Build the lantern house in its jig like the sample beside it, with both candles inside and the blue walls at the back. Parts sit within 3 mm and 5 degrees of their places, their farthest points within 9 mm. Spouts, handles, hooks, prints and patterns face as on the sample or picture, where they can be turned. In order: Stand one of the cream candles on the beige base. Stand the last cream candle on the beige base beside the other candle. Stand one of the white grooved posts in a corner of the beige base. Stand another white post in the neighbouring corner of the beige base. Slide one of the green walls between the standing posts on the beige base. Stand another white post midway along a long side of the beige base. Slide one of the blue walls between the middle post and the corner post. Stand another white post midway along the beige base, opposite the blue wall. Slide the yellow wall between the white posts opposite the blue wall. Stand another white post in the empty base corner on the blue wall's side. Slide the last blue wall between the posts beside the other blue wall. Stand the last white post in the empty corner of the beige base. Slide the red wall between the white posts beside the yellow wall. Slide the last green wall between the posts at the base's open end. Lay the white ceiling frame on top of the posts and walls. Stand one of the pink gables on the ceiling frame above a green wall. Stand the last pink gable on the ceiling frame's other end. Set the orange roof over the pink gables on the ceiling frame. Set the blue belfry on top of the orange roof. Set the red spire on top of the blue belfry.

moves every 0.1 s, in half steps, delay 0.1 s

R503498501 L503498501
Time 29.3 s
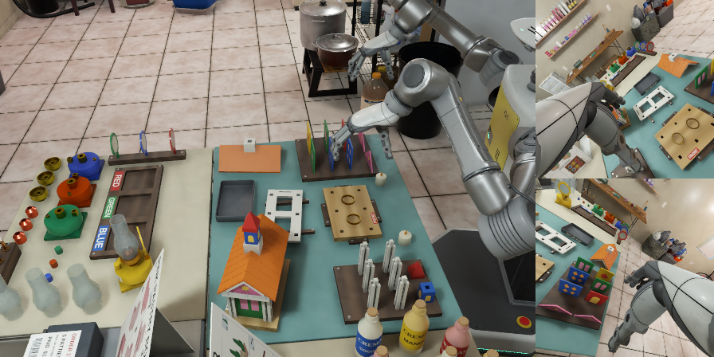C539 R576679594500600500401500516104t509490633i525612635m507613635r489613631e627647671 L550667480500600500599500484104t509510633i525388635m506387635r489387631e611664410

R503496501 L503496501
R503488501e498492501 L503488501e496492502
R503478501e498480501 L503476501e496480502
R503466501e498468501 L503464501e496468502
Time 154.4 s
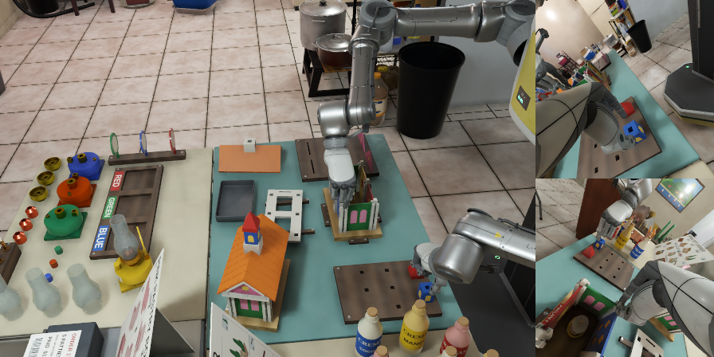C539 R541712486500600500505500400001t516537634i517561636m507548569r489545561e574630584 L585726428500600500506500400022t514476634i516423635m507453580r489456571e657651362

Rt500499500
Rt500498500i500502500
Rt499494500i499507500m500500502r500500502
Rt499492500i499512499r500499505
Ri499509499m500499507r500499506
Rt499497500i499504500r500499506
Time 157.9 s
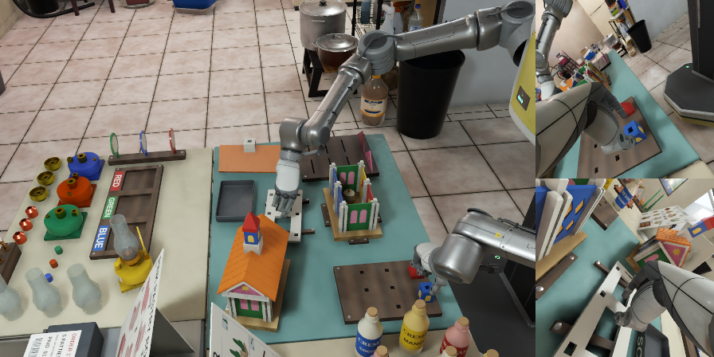C539 R501735506476597502491500400017t515527634i516574636m507547580r489544571e576651580 L585726428500600500506500400022t514476634i516423635m507453580r489456571e657651361

hold
R503496501
hold
R503496501
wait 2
R505506502
R505514502t500502500i500497500
R503518501t501505500i500494500
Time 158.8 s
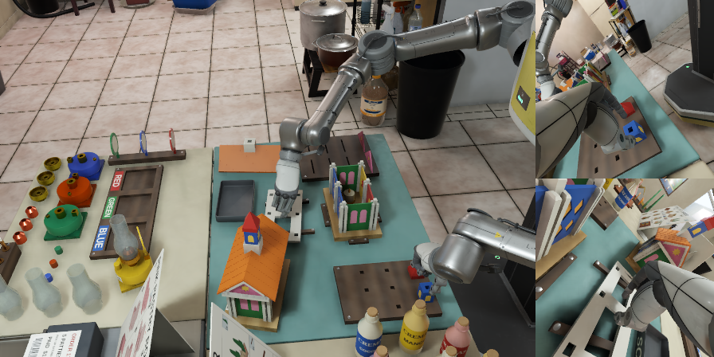C539 R501737505476597502491500400016t515527634i516573636m507547580r489544571e576652580 L585726428500600500506500400022t514476634i516423635m507453580r489456571e657651361

R503518501t501505500i500494500
Rt501505500i501494500
R503502503t500499500i501494500
Rt500503499i501495498
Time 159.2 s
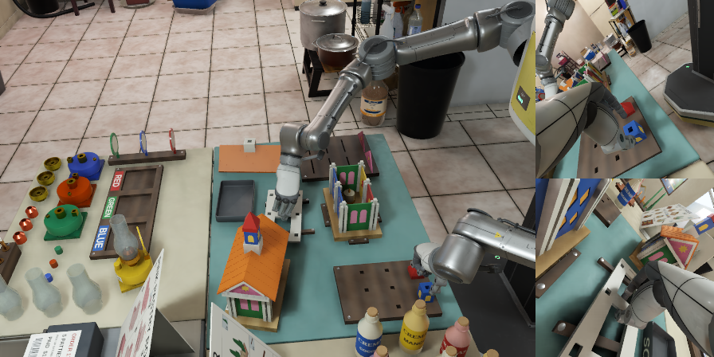C539 R501740505476597502491500400010t515531634i517567636m507547580r489544571e576654579 L585726428500600500506500400022t514476634i516423635m507453580r489456571e657651361

Rt501510497i502490496m500500497r500500498
Rt502518495i502486495r500500497
Rt502518495i502485495m500500496r500500497
R504494500t502517495m500500497r500500497
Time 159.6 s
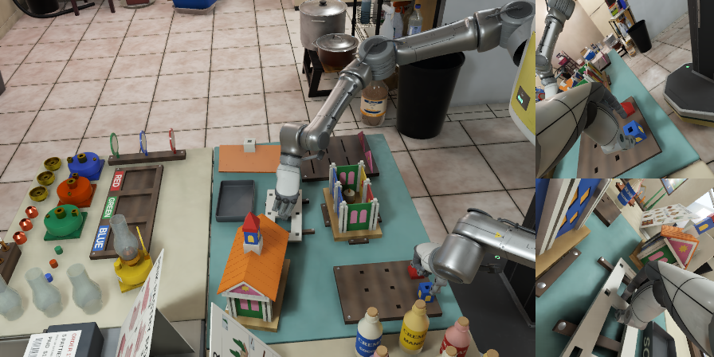C539 R501740506476597502490500400008t516532634i517565635m507547578r489544569e576654579 L585726428500600500506500400022t514476634i516423635m507453580r489456571e657651361

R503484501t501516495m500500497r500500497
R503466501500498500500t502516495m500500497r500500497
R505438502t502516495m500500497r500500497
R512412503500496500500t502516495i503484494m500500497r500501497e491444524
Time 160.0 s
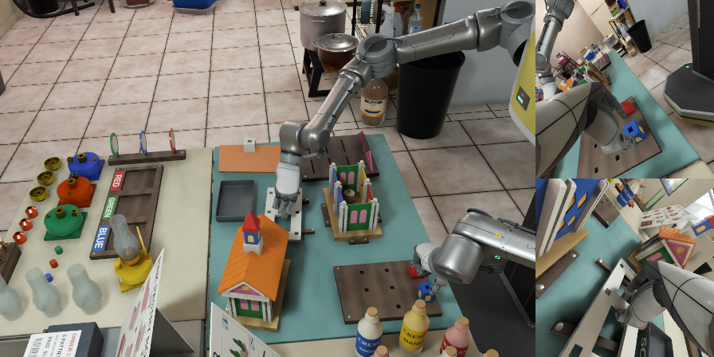C539 R501733505476597502491500400008t516533634i517566635m507548573r489544565e576650581 L585726428500600500506500400022t514476634i516423635m507453580r489456571e657651361

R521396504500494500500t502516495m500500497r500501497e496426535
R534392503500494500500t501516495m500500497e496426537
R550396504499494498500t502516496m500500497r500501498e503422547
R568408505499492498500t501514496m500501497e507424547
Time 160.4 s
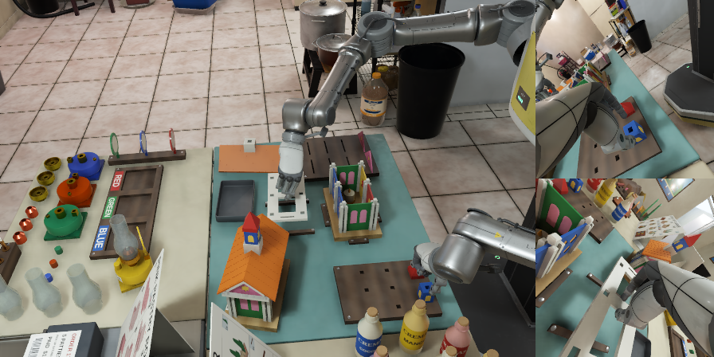C539 R506714505475597502495500400000t517541632i519556632m507548570r489545562e575633590 L585726428500600500506500400022t514476634i516423635m507453580r489456571e657651361

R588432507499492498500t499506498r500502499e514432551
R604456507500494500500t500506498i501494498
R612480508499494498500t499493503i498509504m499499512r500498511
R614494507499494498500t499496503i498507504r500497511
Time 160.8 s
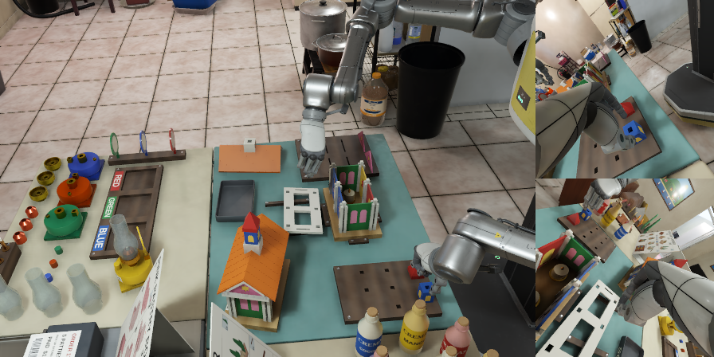C539 R524702506475597500500500400000t517543631i519555632m507548568r489546561e579619602 L585726428500600500506500400022t514476634i516423635m507453580r489456571e657651361

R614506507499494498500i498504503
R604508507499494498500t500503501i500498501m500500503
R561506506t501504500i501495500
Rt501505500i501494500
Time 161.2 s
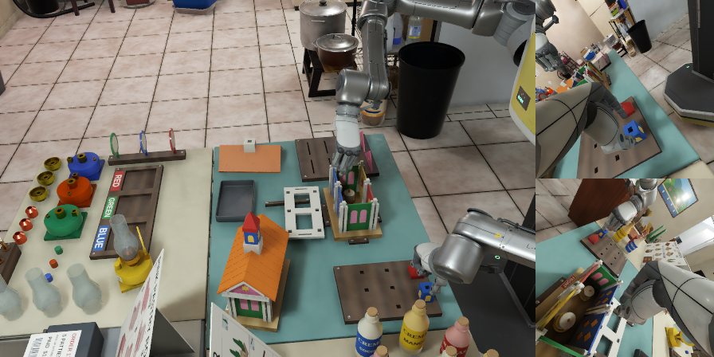C539 R546702507475597499504500400000t517541634i518559636m507547580r489544571e582621610 L585726428500600500506500400022t514476634i516423635m507453580r489456571e657651362

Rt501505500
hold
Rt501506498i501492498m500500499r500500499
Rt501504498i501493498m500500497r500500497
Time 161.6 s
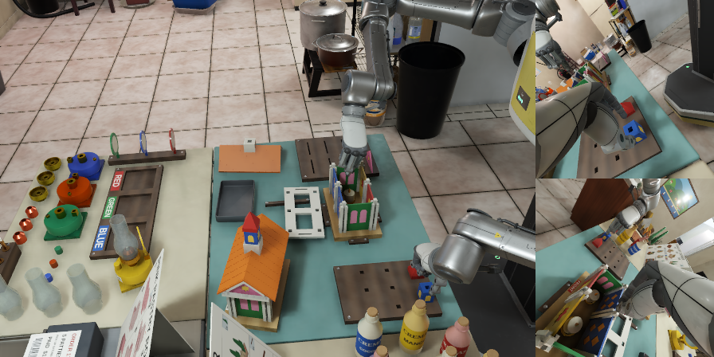C539 R546703507476597499504500400000t517544635i518557636m507547580r489544571e582621610 L585726428500600500506500400022t514476634i516423635m507453580r489456571e657651362

R497494503t500500499i500499499m500500498r500500498
R488492503t499491500i499509501m500500501r500500501
R470500502499502498500t498486500i498520501
R451512502t498487500i498518500m500500502
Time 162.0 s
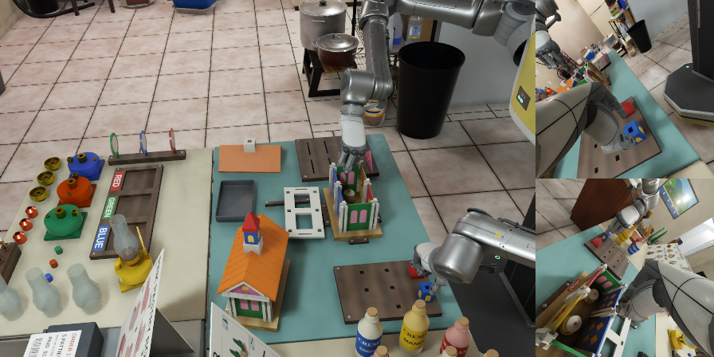C539 R544702507476597499504500400000t517538634i518557636m507547579r489544570e582619609 L585726428500600500506500400022t514476634i516423635m507453580r489456571e657651362

R429524503501502497500i499512498
R418536503500502496500
R418548503498504496500
R425560504498504496500
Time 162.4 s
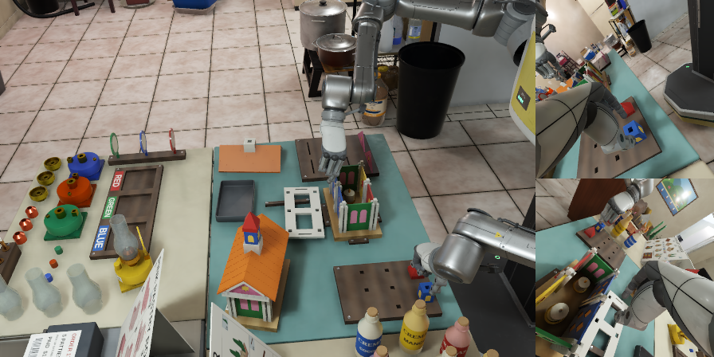C539 R529708508479598499502500400016t515528634i516574635m507547580r489544571e578625601 L585726428500600500506500400022t514476634i516423635m507453580r489456571e657651362

R441572506
R456582504501502497500
R475584502501504497500e497572464
R487576501499504498500e499562468
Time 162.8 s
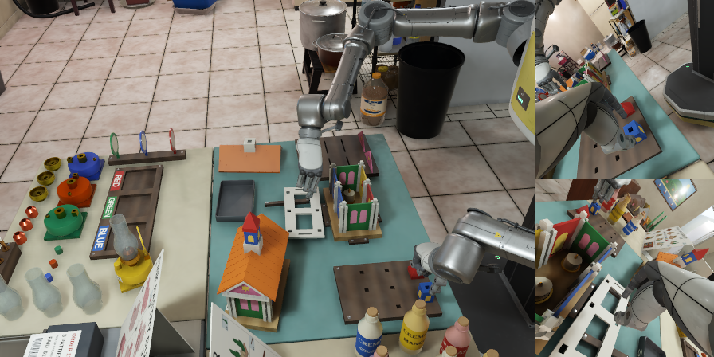C539 R516727508483599499500499400017t515527634i516574635m507547580r489544571e576641593 L585726428500600500506500400022t514476634i516423635m507453580r489456571e657651361

R496554502e502544480
R502534504e500532485
R503514503
R502504504500500500500
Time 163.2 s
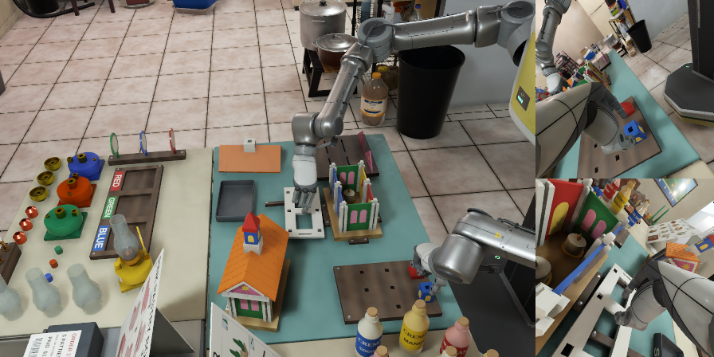C539 R516735508483599499499499400017t515527634i516574635m507547580r489544571e577647591 L585726428500600500506500400022t514476634i516423635m507453580r489456571e657651361

hold
R503498501
hold
R503504501
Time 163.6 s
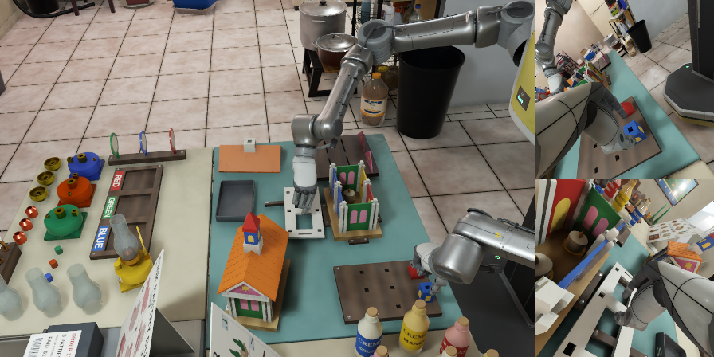C539 R516735508483599499499499400017t515527634i516574635m507547580r489544571e577647591 L585726428500600500506500400022t514476634i516423635m507453580r489456571e657651361

R503512501t501503500i500499500
R503518501t501507500i500496500
R503518501i500496500
R503512501t501505500i500495500
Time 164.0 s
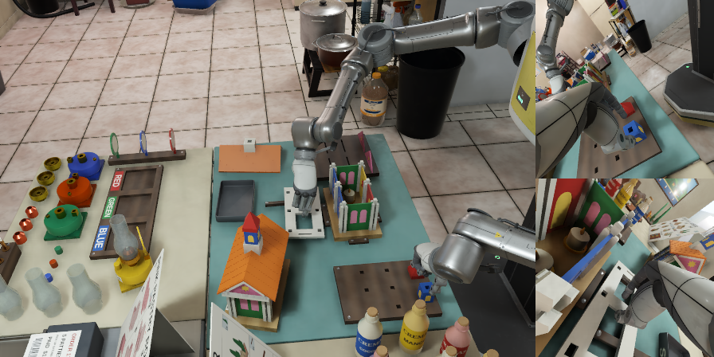C539 R515739508484599499499499400010t516533635i517571635m507547580r489544571e577650590 L585726428500600500506500400022t514476634i516423635m507453580r489456571e657651361

Rt500499500i500495500
Rt500502499i500498499
R503500503t501509498i501493498m500500498r500500499
Rt502517495i502488496m500500496r500500497
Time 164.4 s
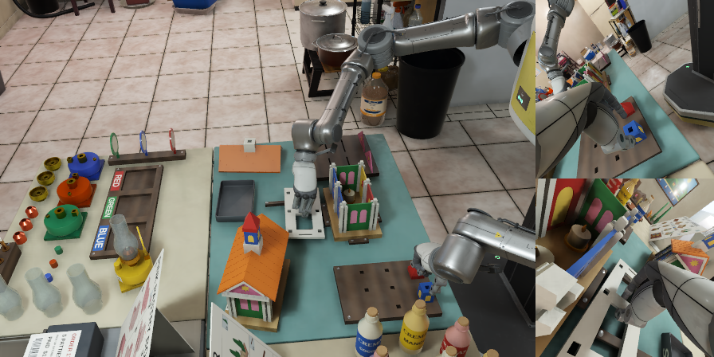C539 R516740508483599499499499400007t516534634i517569635m507547579r489544570e577651589 L585726428500600500506500400022t514476634i516423635m507453580r489456571e657651361

Rt501518494i502485495
R503496501t501517494i502484495m500500497r500500497
R503486501t501516495m500500497r500500497
R503474501t501516495m500500497r500500497
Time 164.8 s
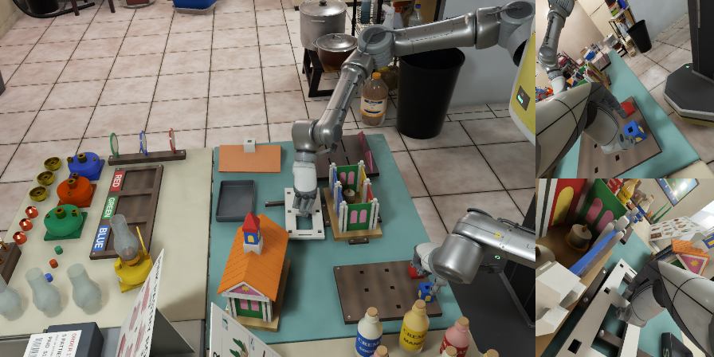C539 R516739508483599499499499400006t516536634i516569635m507547575r489544567e577650590 L585726428500600500506500400022t514476634i516423635m507453580r489456571e657651361

R503458501t501516495m500500497r500500497
R503446501t501516495m500500497r500501497e496468506
R502428504499498498500t501516495m500500497r500501497e493458505
R502412504501498497500t501516495m500500497r500501497e498448510
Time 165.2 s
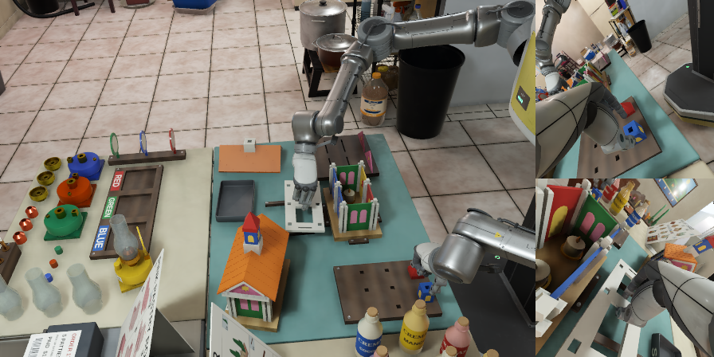C539 R516726508484599499500499400006t516536634i516569635m507547571r489545562e576642592 L585726428500600500506500400022t514476634i516423635m507453580r489456571e657651361

R503402501501498497500t501516495m500500497r500501498e496446506
R507400501501496497500t501516495m500501498e500446509
R519410503502496495500t501516495m500501498r499502499e502452510 Le496506502
R531418502t501516495e505452517
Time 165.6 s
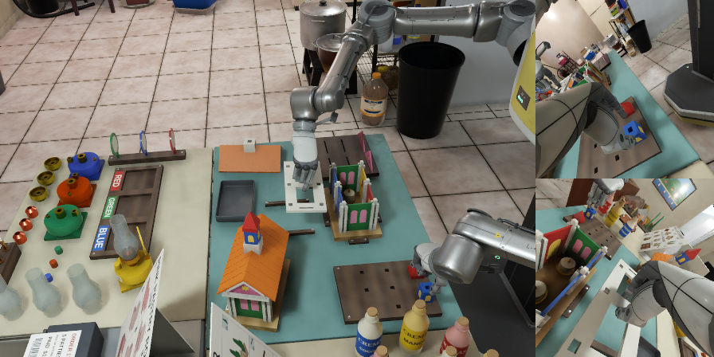C539 R517708508485599500502500400007t516536634i516569635m507548568r489546561e577630595 L585726428500600500506500400022t514476634i516423635m507453580r489456571e657651362

R555444502500498496500t501516495e508454523
R575462502500496496500t501516495
R590480502502496495500t501516495
R597492503t501516495
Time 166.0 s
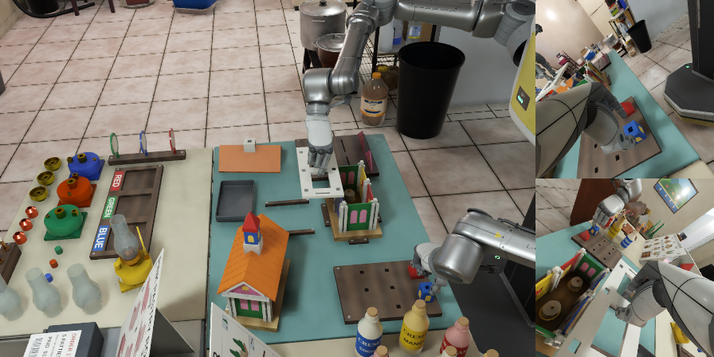C539 R531700508488599500504501400007t516536634i516569635m507548568r488547560e579620602 L585726428500600500506500400022t514476634i516423635m507453580r489456571e657651361

R595500502501498497500t501516495e511470521
R586504502501498497500t501516495e510472513
R564512502500498496500t501516495
R543522503t501516495
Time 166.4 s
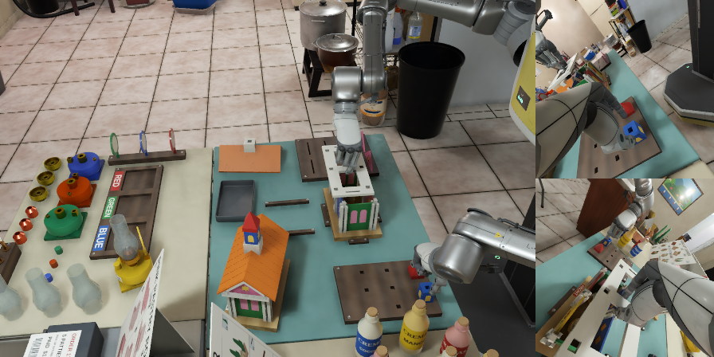C539 R548701508490599501505502400007t516536634i516569635m507548568r488547560e582614606 L585726428500600500506500400022t514476634i516423635m507453580r489456571e657652361

R521526504t501516495
R510524502t501516495
R504514500t501516495
Rt500516495
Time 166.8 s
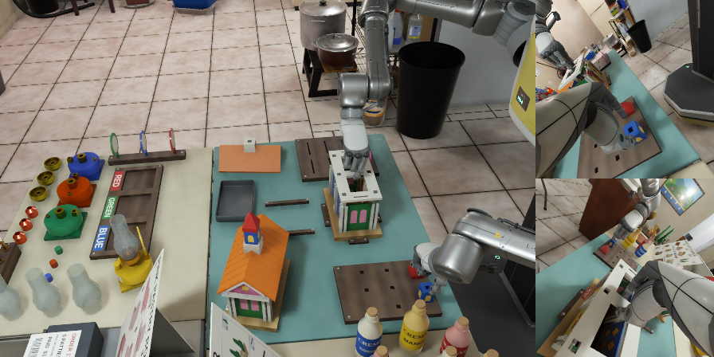C539 R551706508491600501505501400007t516536634i516569635m507548568r488547560e581616606 L585726428500600500506500400022t514476634i516423635m507453580r489456571e657652361

Rt500516495
Rt500516495
Rt500516495
Rt500516495
R502500504t500516495i503484495
Rt500516495
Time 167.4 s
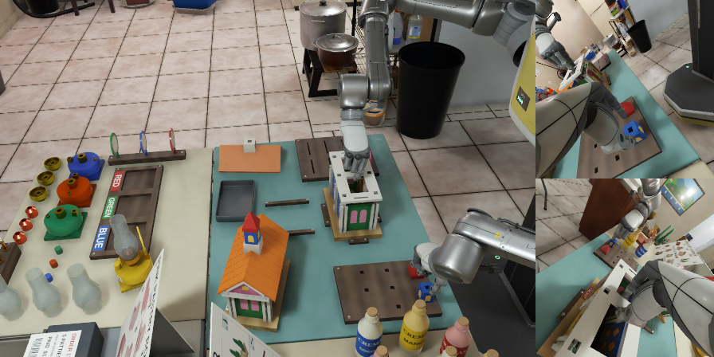C539 R551706508491600501505501400007t516536634i517569635m507548568r488547560e581616606 L585726428500600500506500400022t514476634i516423635m507453580r489456571e657652361

R502500504t500516495
Rt500516495
Rt500516495
Rt500516495
R503500501t500516495
R503506501499500503500t500516495
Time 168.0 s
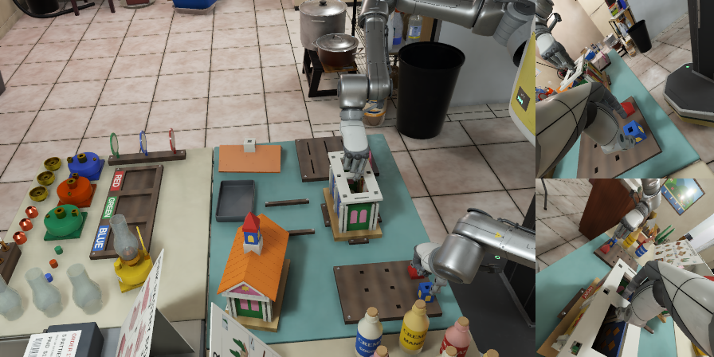C539 R551706508491600501505501400007t516536634i517569635m507548568r488547560e581617606 L585726428500600500506500400022t514476634i516423635m507453580r489456571e657652361

R503512503497500503500t500516495
R503514503t500516495
R503512501496502502500t500516495
R503508501t500516495
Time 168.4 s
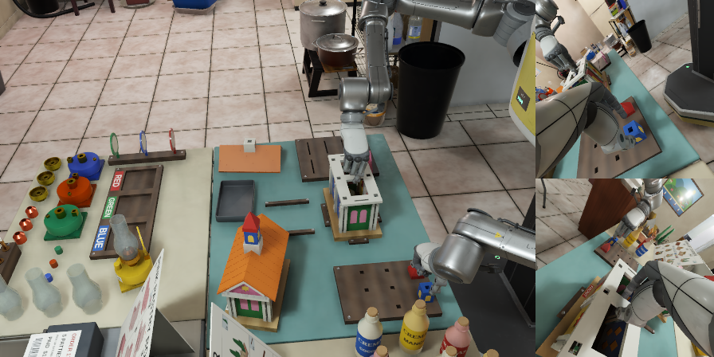C539 R551709508489599499505500400007t516536634i517569635m507548568r488547560e581619607 L585726428500600500506500400022t514476634i516423635m507453580r489456571e657652361

R503508501t500516495
R503508501t500516495
R503508501t500516495
R503506501t500516495
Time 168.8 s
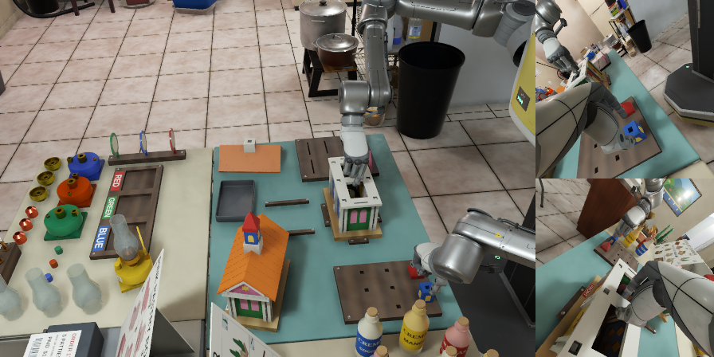C539 R551712508489599499504499400007t516536634i517569635m507548568r488547560e581621607 L585726428500600500506500400022t514476634i516423635m507453580r489456571e657652361

R503506501t500516495
Rt500516495
Rt500516495
Rt500516495
Rt500516495
Rt500509498i501491498
R503496503t500501500i500499500
Rt500499500i500501500
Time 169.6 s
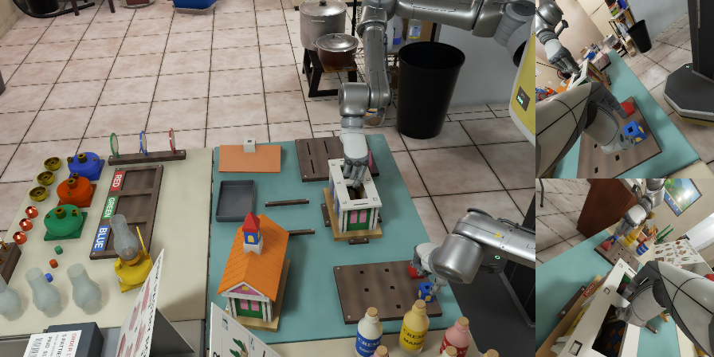C539 R551712508489599499504499400007t516535634i517569635m507548568r488547560e581622607 L585726428500600500506500400022t514476634i516423635m507453580r489456571e657652361

hold
R503496501t500499500i500501500
R502494499
R502490499t499496500i500504500
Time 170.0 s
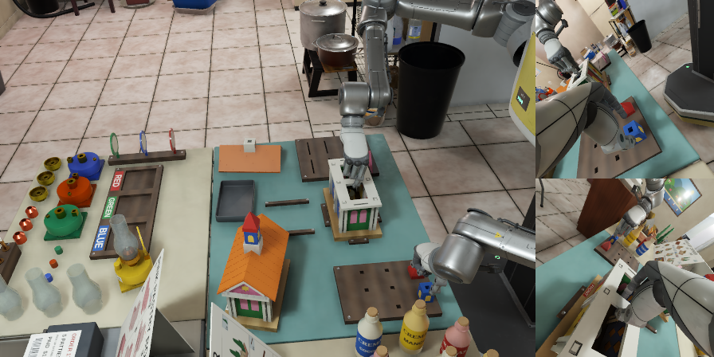C539 R551712508489599499504499400011t516533634i517571636m507548568r488547560e581622607 L585726428500600500506500400022t514476634i516423635m507453580r489456571e657652361

R502482499t499491499i500506500m500499505r500498505e499482494
R504472500t500501500i499499500m500499513r501496511
R507466497t501508499i500493499m500499511
R513472490t500501500i499499500
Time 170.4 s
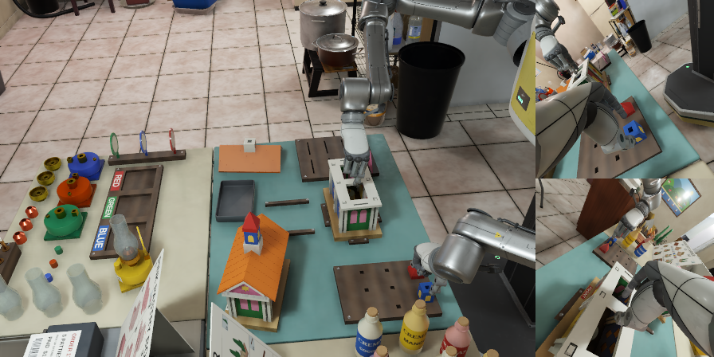C539 R551706507489599499504499400009t516534634i517570635m507547579r489543570e581617607 L585726428500600500506500400022t514476634i516423635m507453580r489456571e657652361

R524484474t500500501i500499500
R537494460t500499500i500499500
R545498452501500502500t501508498i501492498m500500499r500501499
R542502456t500501500i500498500m500500501r500501500
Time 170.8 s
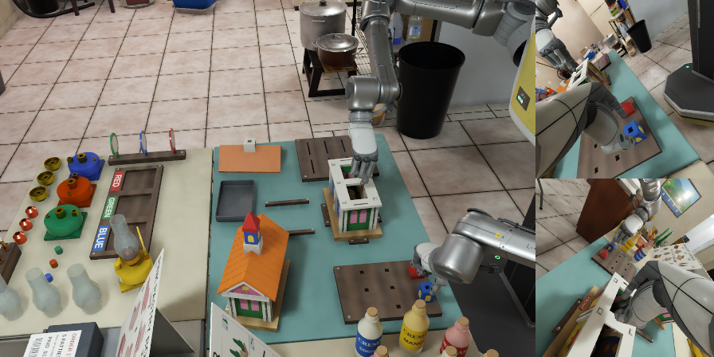C539 R557705499488599499504500400008t516534634i517569635m507547579r489543571e580619603 L585726428500600500506500400022t514476634i516423635m507453580r489456571e657652361

R530510469500500500500t500503499i500498499m499500500
R517518484t499497501i499503501m499500501r500500501
R508526494t500501500i500499500
R504526500t500507498i501493498m500500498r500500498
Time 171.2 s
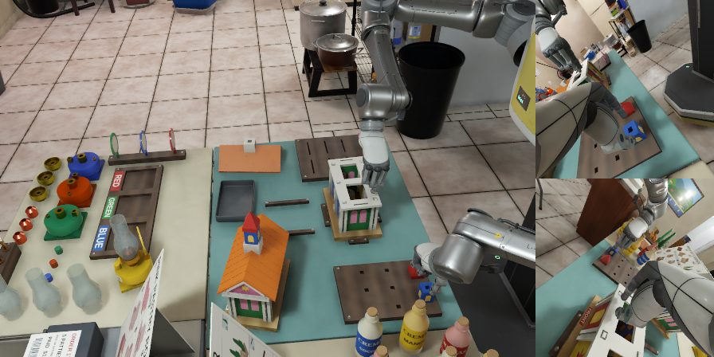C539 R561708495489599500504500400007t516534634i517568635m506547580r489544571e578624600 L585726428500600500506500400022t514476634i516423635m507453580r489456571e657652362

R502522504t500499500i500501500m501500500r500499500
R502518504t499496501i499503501m500500501r500500501
Rt499494502i499506502
R502510504t499499501i499501501m500500499r500500499
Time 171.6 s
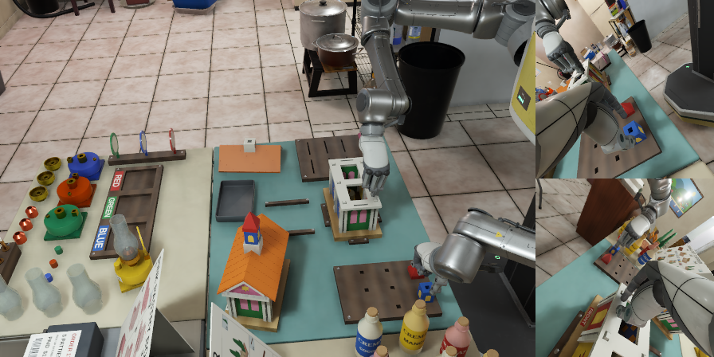C539 R562710494488599499505500400001t517538633i517564634m507547580r489544572e578626600 L585726428500600500506500400022t514476634i516423635m507453580r489456571e657652362

R502502504t500503499i501497499m500500497r500500497
R502494505t499502499i500497499m500500496
R502486505t499500500i500499500m500500496r500500497
R502482504t499492502i499507502m500500502r500500502
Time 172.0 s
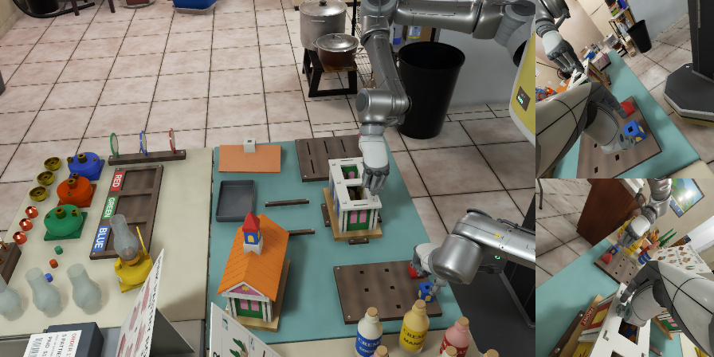C539 R561709495489599499504500400000t517540632i518562633m507547576r489544568e578625600 L585726428500600500506500400022t514476634i516423635m507453580r489456571e657652362

R503488503i499507502m500500502r500500503
Rm500500502
Rm500500502
hold
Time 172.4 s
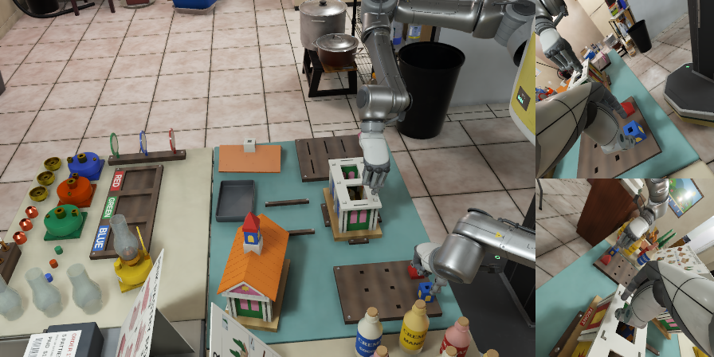C539 R561708495489599499504500400009t516532634i517568635m507547579r489544571e578624600 L585726428500600500506500400022t514476634i516423635m507453580r489456571e657652361

R503496501500498500500t501503500i500498500
R502488504500494500500t500505499i500497499
R504482514500488500500t501515496i502487496m500500498r500500498e503456497
R507480532499478498500t500501500i500499500m499500500r500499500
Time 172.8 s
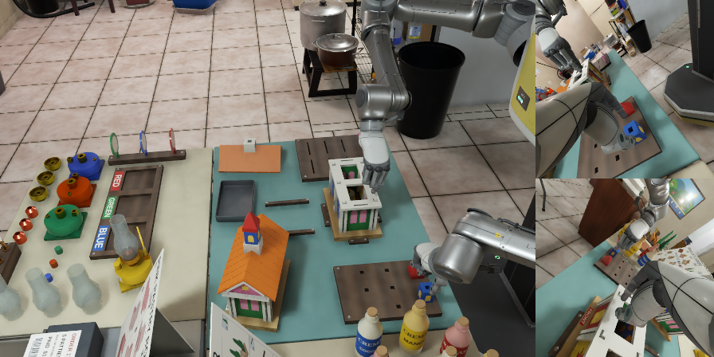C539 R562706496489599499509500400000t517539633i517563634m507547580r489544571e579620600 L585726428500600500506500400022t514476634i516423635m507453580r489456571e657651362

R508482549498472496500t500504499i501496499m500500499r500500499
R509486560498468496500t499493502i499507502m500500501r500500501
R513492564498464496500t499499500i499501500
R514498568498462496500t500509497i501492497m500500498r500500499
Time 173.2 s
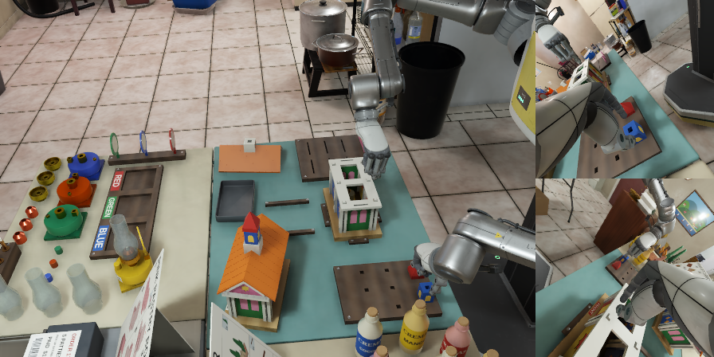C539 R563703506491599495531498405001t517538633i517564634m507547580r489543571e582614607 L585726428500600500506500400022t514476634i516423635m507453580r489456571e657651362

R514502568498462495500t500498501i500501501m500500501r500500501
R514502566499462494500t500503500i500499500m500500499r500500499
R514504566500460496500t500509497i501493497m500500497r500500497e510538528
R513506564500460496500t499496501i499503501m500500501r500500501e510526522
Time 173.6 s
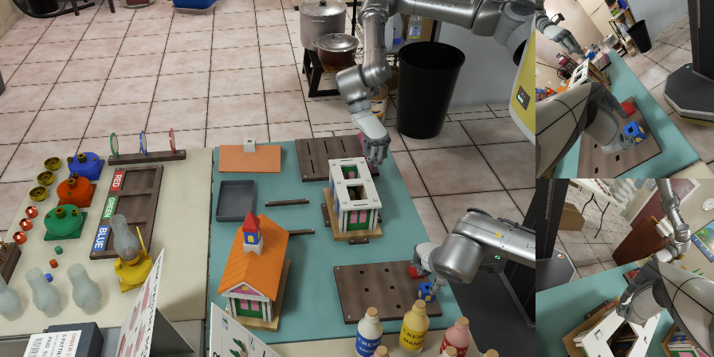C539 R566704520495600492556496417000t518544632i518559633m507547578r489543570e585623617 L585726428500600500506500400022t514476634i516423635m507453580r489456571e657651362

R511506565502462495500r500500502
R512506567502462495500
R513508569502462495500
R510508568502462495500
